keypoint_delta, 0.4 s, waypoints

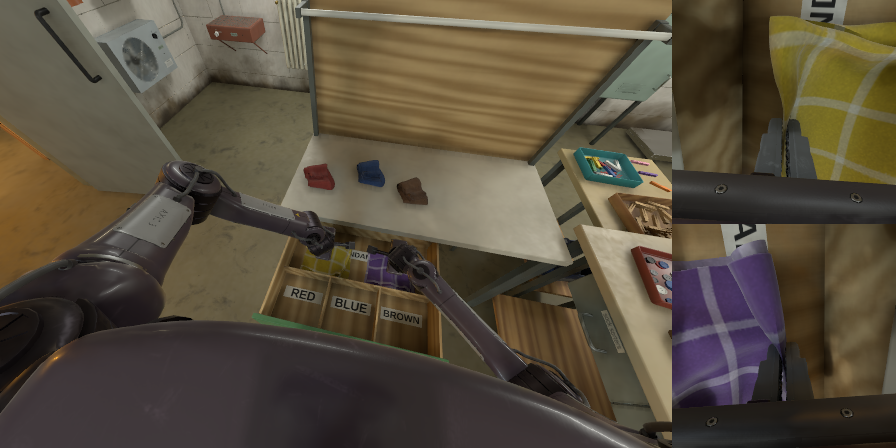R 209 759 365, 10 88 47, 18 -48 86, 4. L -25 759 417, 10 88 46, -19 47 -86, 4. Base. Head 12 56. Camera 1478, 0 83 56, 100 0 0

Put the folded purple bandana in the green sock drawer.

R501509505500500499502495507 L501508504500502499502497507 B500500500
